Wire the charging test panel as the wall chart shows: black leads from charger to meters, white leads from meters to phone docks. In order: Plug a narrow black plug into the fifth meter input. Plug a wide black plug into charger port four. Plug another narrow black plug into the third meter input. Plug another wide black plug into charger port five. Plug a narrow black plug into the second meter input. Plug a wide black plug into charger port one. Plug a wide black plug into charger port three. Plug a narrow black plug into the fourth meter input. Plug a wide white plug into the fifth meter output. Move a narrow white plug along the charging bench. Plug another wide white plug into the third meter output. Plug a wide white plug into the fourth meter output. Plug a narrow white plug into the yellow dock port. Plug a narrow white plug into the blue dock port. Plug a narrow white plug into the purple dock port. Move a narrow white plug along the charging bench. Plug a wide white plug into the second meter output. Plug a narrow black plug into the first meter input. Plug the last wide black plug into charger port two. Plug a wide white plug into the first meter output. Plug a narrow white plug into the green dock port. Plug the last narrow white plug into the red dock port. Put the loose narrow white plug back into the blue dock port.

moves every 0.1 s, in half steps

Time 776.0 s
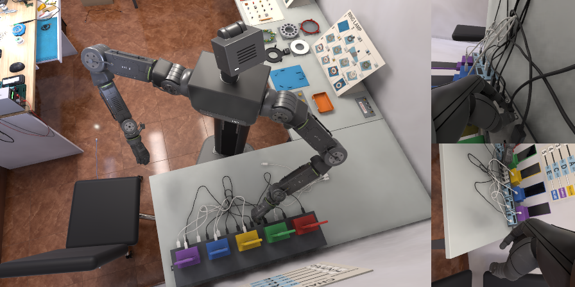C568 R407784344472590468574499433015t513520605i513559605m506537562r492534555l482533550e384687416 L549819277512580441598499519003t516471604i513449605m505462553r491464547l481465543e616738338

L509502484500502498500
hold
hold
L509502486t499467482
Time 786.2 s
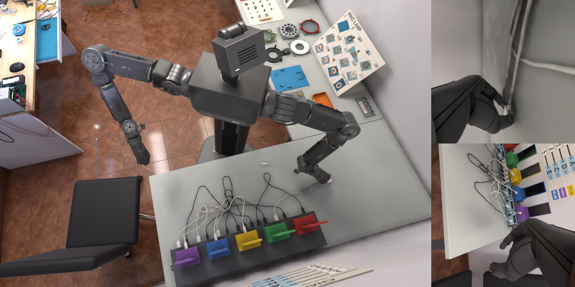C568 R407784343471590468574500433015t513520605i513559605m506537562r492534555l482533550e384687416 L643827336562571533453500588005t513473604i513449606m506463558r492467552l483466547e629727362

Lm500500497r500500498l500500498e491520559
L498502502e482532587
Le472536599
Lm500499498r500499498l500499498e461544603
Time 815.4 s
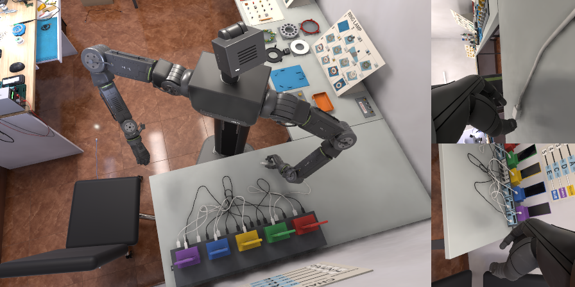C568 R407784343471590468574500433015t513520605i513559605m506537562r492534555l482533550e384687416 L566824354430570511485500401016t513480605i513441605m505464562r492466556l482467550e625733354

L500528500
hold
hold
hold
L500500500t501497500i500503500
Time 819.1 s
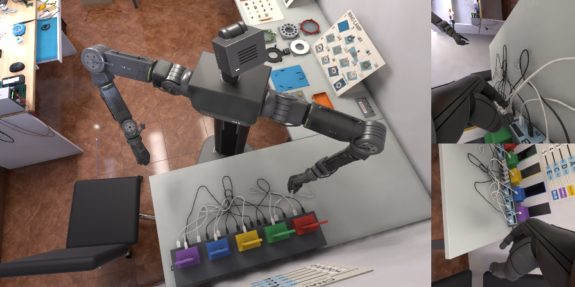C568 R407784343471590468574500433015t513520605i513559605m506537562r492534555l482533550e384687416 L590800308486571431598500480002t513471604i514451605m506462553r491465547l482465543e629694335

L528484435498436500500
L524498436498446500500
L518510437498458500500
L515520440498468500500
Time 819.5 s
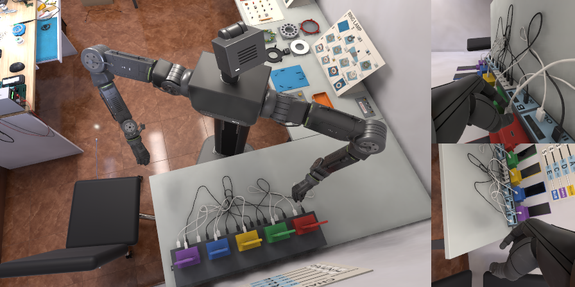C568 R407784343471590468574500433015t513520605i513559605m506537562r492534555l482533550e384687416 L595799297509571430599500513002t513471604i514451605m506462553r491465547l482465543e629694336

L512524449500474500500
L510518466
hold
Lt501491497i501510496r500499500
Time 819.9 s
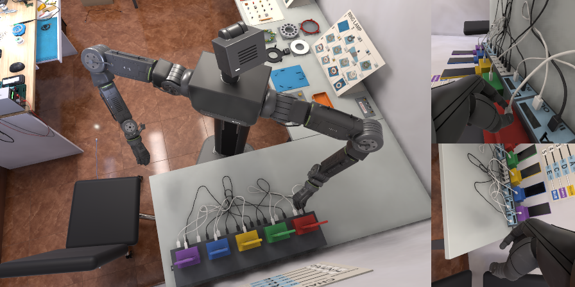C568 R407784343471590468574500433015t513520605i513559605m506537562r492534555l482533550e384687416 L597802290517571432597500525002t513471604i514450605m506462553r491465547l482465543e630699339

Lt501495499i500506498
Lt501496499i500505498m500501501r500500501l500501501
L498498500m500501502
L497500496496500501500r500501502l501501502
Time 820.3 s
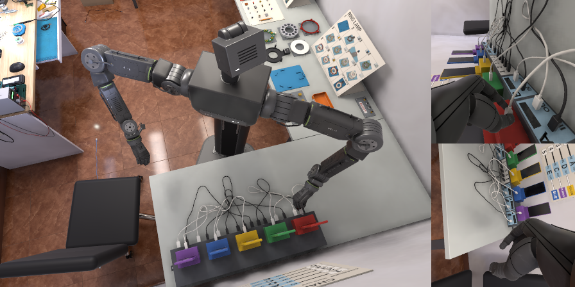C568 R407784343471590468574500433015t513520605i513559605m506537562r492534555l482533550e384687416 L597802290517571432597500525003t513472604i513450605m506463554r491464548l481465543e630699339

L495502493493502503500m500500502
L495502495
L497500496
L499500496
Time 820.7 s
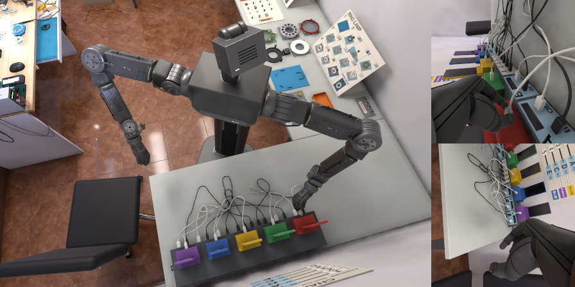C568 R407784343471590468574500433015t513520605i513559605m506537562r492534555l482533550e384687416 L596803289516569430597502524003t513472604i513450605m506463555r491465549l482466545e631701340

L498500492
L498502490
L498502488
hold
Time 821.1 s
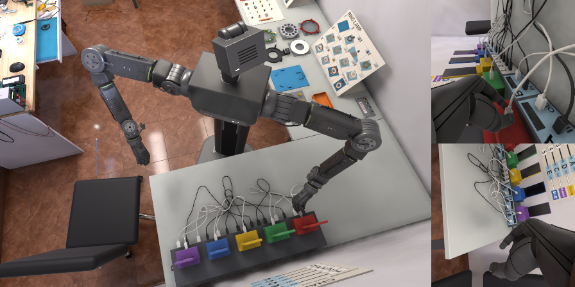C568 R407784343471590468574500433015t513520605i513559605m506537562r492534555l482533550e384687416 L596803287516569430597502524003t514472604i513450605m506463555r491465549l482466545e631702341

L501500494
Lt499493498i501506498
Lt498492498i501507498m500500499r500500499
Lt498491497i501509497r500499499l500500499
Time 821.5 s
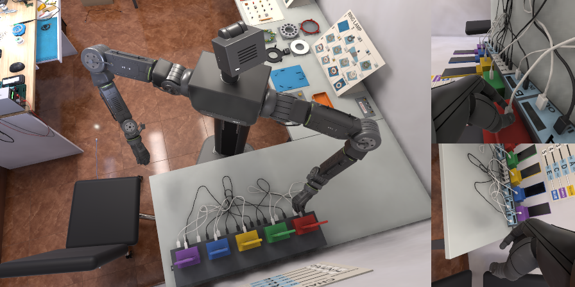C568 R407784343471590468574500433015t513520605i513559605m506537562r492534555l482533550e384687416 L596803287516569430597502524003t515472604i513450605m506463555r491465549l482466545e631703341

Lt499490497i502510497m500500498r500499498
Lt499489496i502512496
Ll500499499
hold
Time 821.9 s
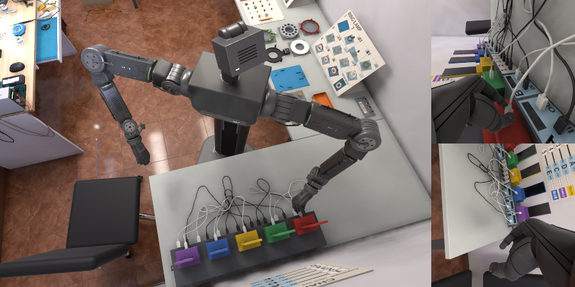C568 R407784343471590468574500433015t513520605i513559605m506537562r492534555l482533550e384687416 L596803287516569430597502524002t515471604i513450605m506463554r492464548l482466544e631703341

L502498498t499485495i503516494
L504496497t500475489i505526487
L506496499t501470484i506531482
hold
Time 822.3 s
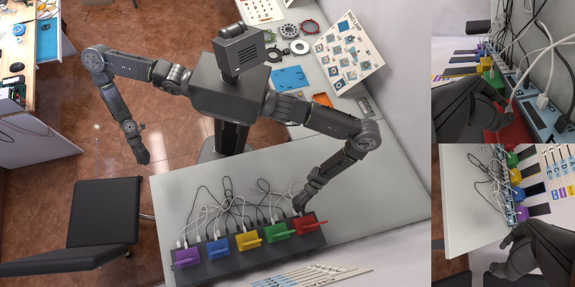C568 R407784343471590468574500433015t513520605i513559605m506537562r492534555l482533550e384687416 L596803287516569430597502524001t514470604i514451605m506463553r492464547l482465543e631702341

L506498497t502470484
L505500495500502498500
L505500493m500499499
L504500491499502496500
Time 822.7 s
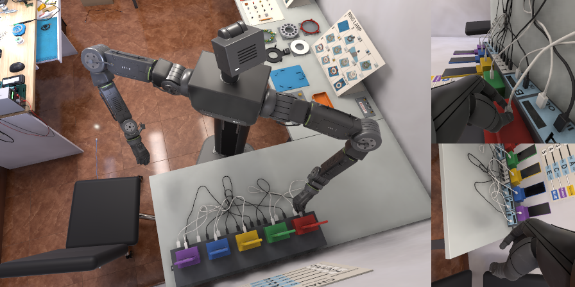C568 R407784343471590468574500433015t513520605i513559605m506537562r492534555l482533550e384687416 L596803287515569430597502523000t514470604i514451605m506463553r492464547l482465543e631702341

L506498489499502496500
L506500487501504496500
L508500486501504496500
L509500484501504496500
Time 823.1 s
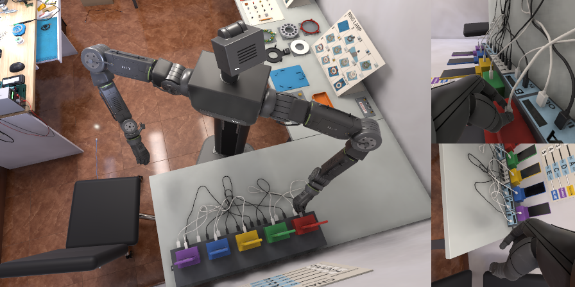C568 R407784344471590468574499433015t513520605i513559605m506537562r492534555l482533550e384687416 L597802286516569430598500521001t514470603i514451605m506462552r492464547l482465543e631701340

L509500482499504496500
L509500482499504496500
L509500482499504496500
hold
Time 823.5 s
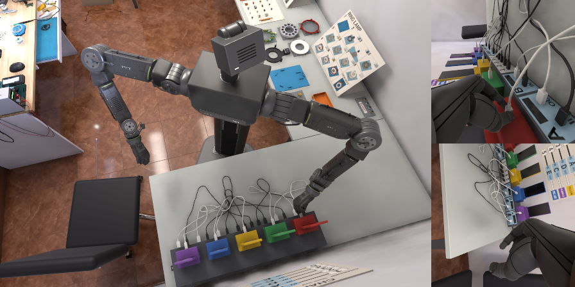C568 R407784344472590468574499433015t513520605i513559605m506537562r492534555l482533550e384687416 L597802285515569430598497519000t515469603i514450605m506462552r492464547l482465543e631701340

hold
Lt500472486i506532481
hold
hold
L504500491t501471484
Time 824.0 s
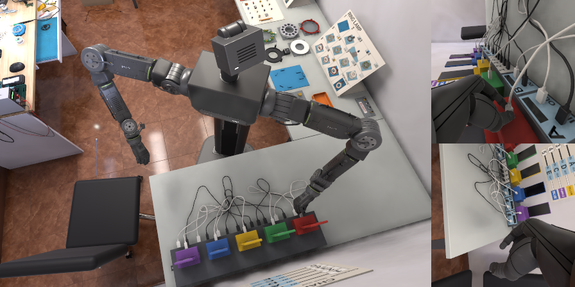C568 R407784344472590468574499433015t513520605i513559605m506537562r492534555l482533550e384687416 L597802285515570430598497518000t516469603i514450605m506462552r492464547l482465543e630701340

L502500498
L498500502
L497500507
L497498507
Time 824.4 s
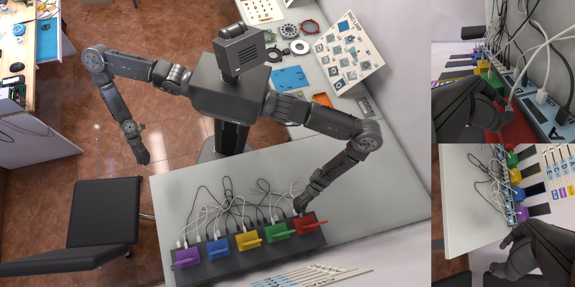C568 R407784343471590468574500433015t513520605i513559605m506537562r492534555l482533550e384687416 L597802285515569429598497518001t515469603i514451605m506462552r492464547l482465543e630701340

hold
Lt502473486i506528484
L499498504t501477489i504524488
Lt501474487i505527486
Lt501479491i504522490
Lt500492497i500508497
Lt500501500i499500500
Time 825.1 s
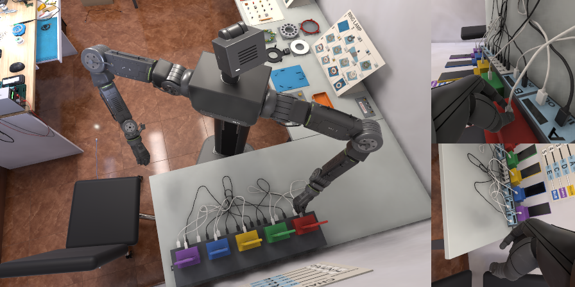C568 R407784343471590468574500433015t513520605i513559605m506537562r492534555l482533550e384687416 L597802286515569429598497518002t515470604i513450605m506462552r492464547l482465543e630700340

Lt500501500i499499500
Lt501501500i500498500
Lt501501500i500498500
Lt500505500i500495500m500500501r500501501l500501501
Lt499509500i500493500m500503503r500501504l500500502
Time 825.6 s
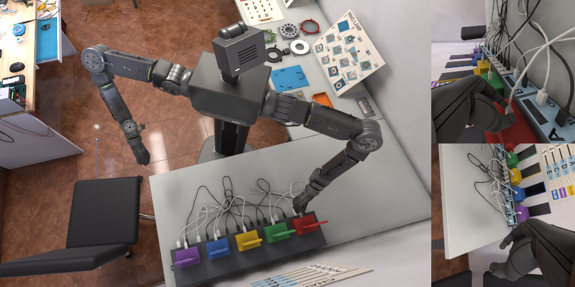C568 R407784343471590468574500433015t513520605i513559605m506537562r492534555l482533550e384687416 L597802286515569429598497518007t515473604i513447606m506462553r492464548l482465543e630700340

Lt498507500m500501503r500501503l500501503
Li500497500m500501506r500502503
Lm499499506r500501504l501502504
hold
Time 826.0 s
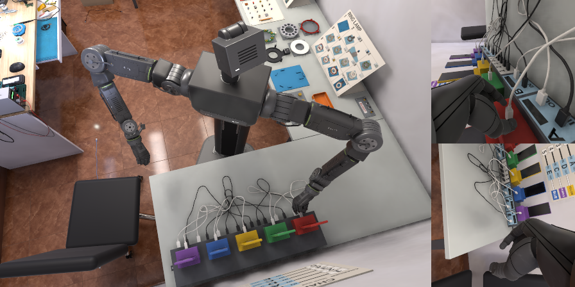C568 R407784343471590468574500433015t513520605i513559605m506537562r492534555l482533550e384687416 L597802286515569429598497518015t514480604i513441606m506463558r492466552l482466547e630700340

Lm500500502l501501503
Lm500500502r500500502
L499496504l500500501
L496482519t499500501
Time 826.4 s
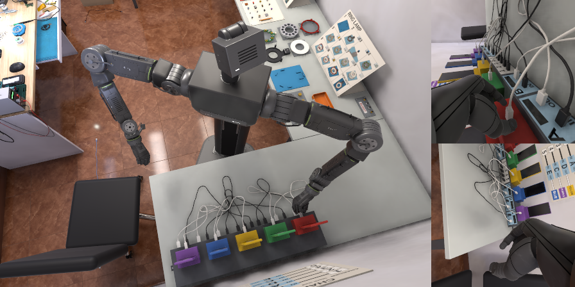C568 R407784343471590468574500433015t513520605i513559605m506537562r492534555l482533550e384687416 L597802286515569429598497518016t513480604i513441606m505463562r492466555l482467550e630700340

L487464537m500500501
L466452545
L443452542
L410462528
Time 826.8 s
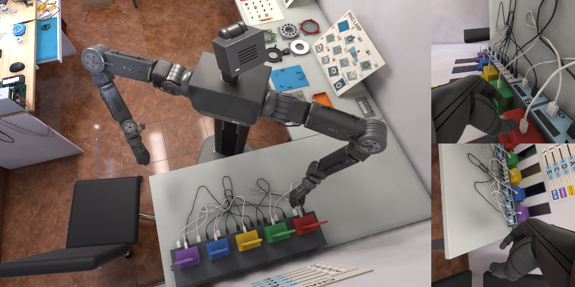C568 R407784343471590468574500433015t513520605i513559605m506537562r492534555l482533550e384687416 L590795293516569429598496518016t513481605i513441606m505463562r492466555l482467550e629692335

L384470512
L368478501500500500500
L363482498
L364486494500500500500
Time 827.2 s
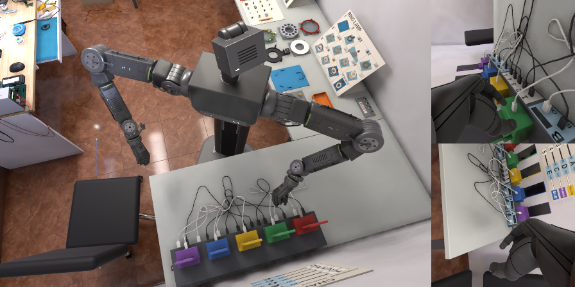C568 R407784343471590468574500433015t513520605i513559605m506537562r492534555l482533550e384687416 L568791293517569430598496519016t513480605i513441606m505463562r492466555l482467550e630699339

L364488492498500502500
L361492488499498504500e472656534
L359496487e449648498
L357500485501498504500e428634465
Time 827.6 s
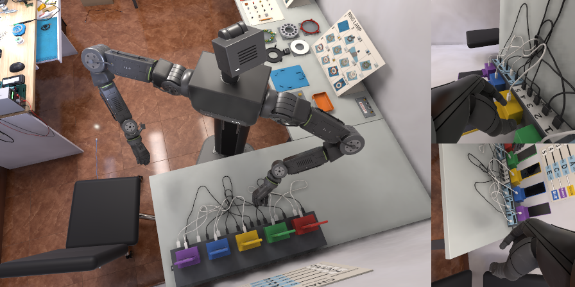C568 R407784343471590468574500433015t513520605i513559605m506537562r492534555l482533550e384687416 L545790291517569430598497521016t513480605i513441606m505463562r492466555l482467550e627724346

L356502483500498502500e414616444
L358504483500498502500e401600430
L362504484499496504500e393582421
L370510481e388564418
